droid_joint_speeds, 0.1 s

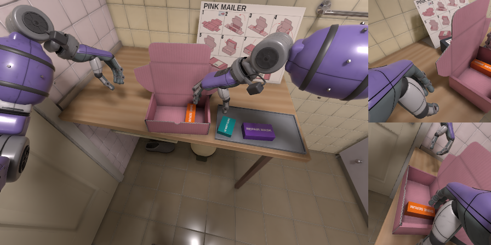R joints 116 39 -97 100 93 -46 -11, 520 -33 928, 1 0 -100, 37 93 0, 83, tips 15 -3 124, 21 96 126, 4 95 125, -13 96 122. L joints 68 41 -7 86 68 -94 -2, 553 289 960, -20 -29 -94, -93 37 9, 24, tips 15 -28 124, 21 -66 125, 4 -67 125, -13 -67 121. Torso joints 413. Base. Head 7 53. Camera 167 9 1286, 60 7 -79, 12 -99 0

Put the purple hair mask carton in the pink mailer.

[0.08, 0.45, -0.12, 0.45, -0.64, 0.05, 1.05, 0.14, 0.000, 0.000, 0.000, 0.000, 0.000, 0.000, 0.000, 0.000, 0.000, 0.000, 0.000, 0.000, 0.00, 0.00, 0.00, 0.01, 0.00, 0.00, 0.01, 0.75, 0.000, 0.000, 0.000, 0.000, 0.000, 0.000, 0.000, 0.000, 0.000, 0.000, 0.000, 0.000, 0.001, 0.000, 0.000, 0.00, 0.00, 0.00]
